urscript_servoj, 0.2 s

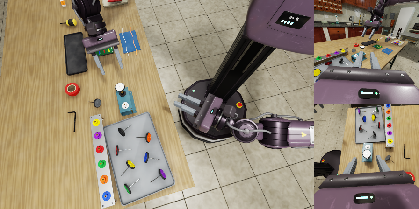R joints 88 118 -94 100 -62 32 37, 336 -528 180, 46 42 -78, 67 -74 -1, 60. L joints 68 16 -102 90 2 23 64, 384 -253 196, -18 -98 -10, -98 18 0, 22. Torso joints 744. Camera 618 -242 703, -36 -14 -92, -34 94 -1
servoj([1.5324, 2.0558, -1.6475, 1.7491, -1.0795, 0.5655, 0.6447]) # right
rq_move(117) # right
servoj([1.1830, 0.2739, -1.7851, 1.5744, 0.0420, 0.3929, 1.1159]) # left
rq_move(205) # left
set_torso([0.744])

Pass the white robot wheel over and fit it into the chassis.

servoj([1.5269, 2.0578, -1.6303, 1.7435, -1.0958, 0.5749, 0.6389]) # right
